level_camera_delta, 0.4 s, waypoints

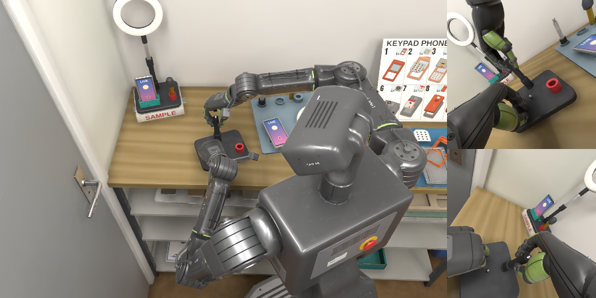R -75 1039 939, -1 100 -1, -88 0 47, 11, tips 15 36 123, 24 60 125, 7 63 125, -9 40 60, -21 40 54. L -83 1116 846, -10 96 28, 31 30 -90, 1, tips 15 -40 123, 24 -56 125, 6 -56 125, -10 -40 66, -22 -39 60. Base. Camera 1148, -4 78 62, 100 5 0

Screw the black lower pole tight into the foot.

R496499501499597499489t502514495i499493498m500492496r500501497l500500498 L500517500498500500518t501518504i500500500m500500500r500500500l500500500 B500500500
